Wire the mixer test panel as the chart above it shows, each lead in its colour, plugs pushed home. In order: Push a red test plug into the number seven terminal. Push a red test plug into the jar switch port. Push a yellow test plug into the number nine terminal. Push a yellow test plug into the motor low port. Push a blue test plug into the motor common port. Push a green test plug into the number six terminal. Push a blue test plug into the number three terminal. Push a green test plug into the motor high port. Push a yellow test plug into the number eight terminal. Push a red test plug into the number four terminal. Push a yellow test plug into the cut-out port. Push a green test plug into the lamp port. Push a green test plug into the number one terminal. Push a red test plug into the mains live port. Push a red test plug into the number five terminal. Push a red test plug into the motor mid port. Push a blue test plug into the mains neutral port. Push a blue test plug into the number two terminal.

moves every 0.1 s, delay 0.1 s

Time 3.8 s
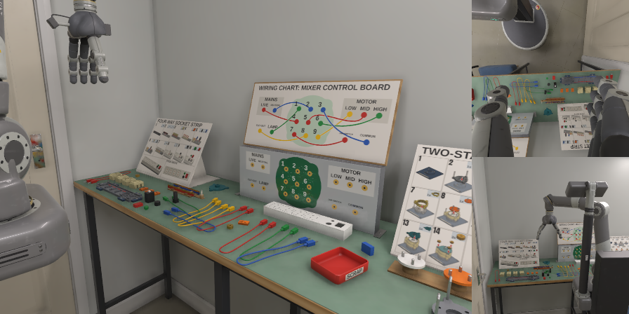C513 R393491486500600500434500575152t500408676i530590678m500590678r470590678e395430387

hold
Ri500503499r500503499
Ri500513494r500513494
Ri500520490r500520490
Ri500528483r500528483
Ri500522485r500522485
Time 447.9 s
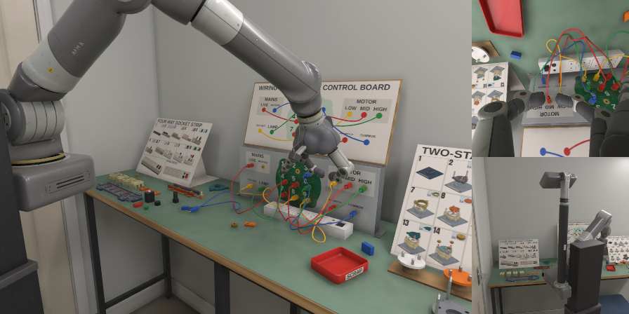C513 R558558446535589528442497582016t500479658i530625657m500519660r470624657e449448406

R475493498497517508500
R476494501498517506500
R476494502498518506500
R477495502498518506500
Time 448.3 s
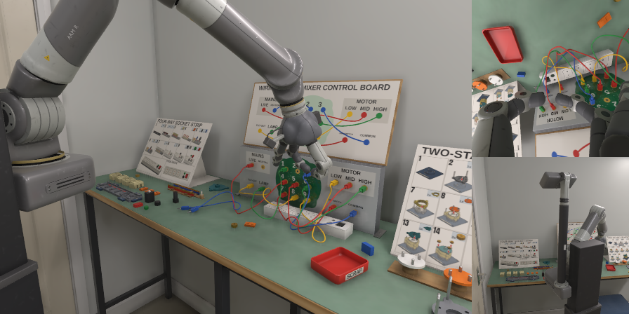C513 R547555445532593517466495594016t500479658i530625657m500519660r470624657e441439416

R478496504499517505500
R478497505499517504500
R479497506499518503500
R479498507500518503500
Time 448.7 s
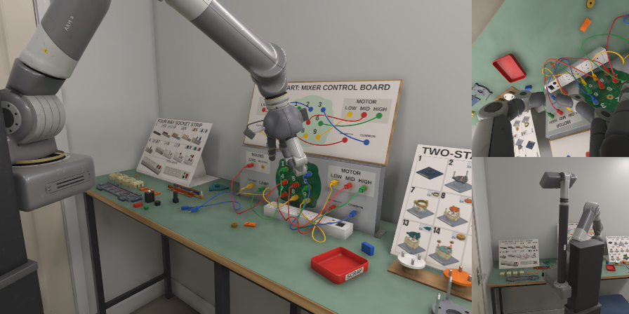C513 R537554446529596507493494600016t500479658i530625657m500519660r470624657e435434425

R479498507500518504500
R479498507500518503500
R479499508500517502500
R479499509500517503500
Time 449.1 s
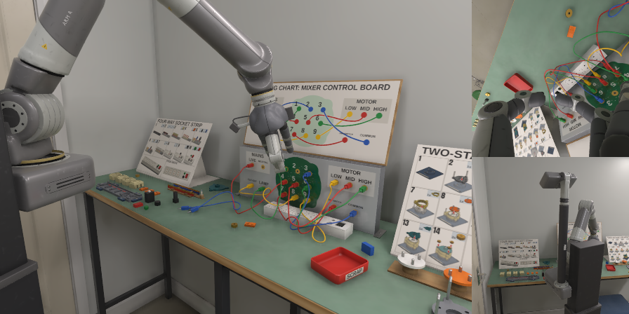C513 R527553449526597500521494597016t500479658i530625657m500519660r470624657e429430431

R480499508500518503500
R481499508500518502500
R480500509501518502500
R481500510501517502500
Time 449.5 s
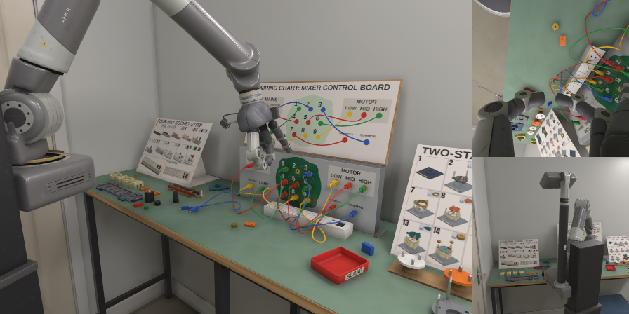C513 R518553453522597494548494588016t500479658i530625657m500519660r470624657e424428436

R482501509500517502500
R482502509500518501500
R482501510501518501500
R482501510501518501500
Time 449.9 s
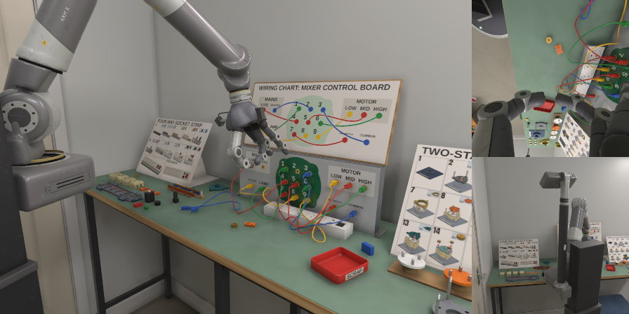C513 R509553457518598490573494568016t500479658i530625657m500519660r470624657e420427440

R482502510501518501500
R483503511500517501500
R483503511500517501500
R483504511501518501500
